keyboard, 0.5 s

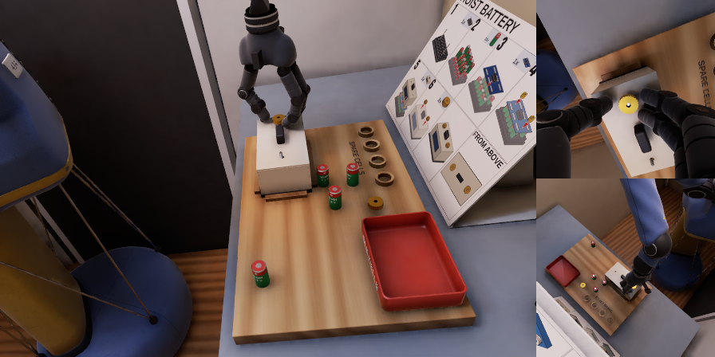R -41 394 678, 0 100 0, 92 0 -40, 34, tips 0 -29 176, 15 28 178, -15 28 178. Base. Camera 515, -9 64 76, 99 15 0

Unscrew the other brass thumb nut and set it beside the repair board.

> d2 r7 w1 e49 x8 thumb 0 7 -1 index 0 -7 -1 middle 0 -6 -1
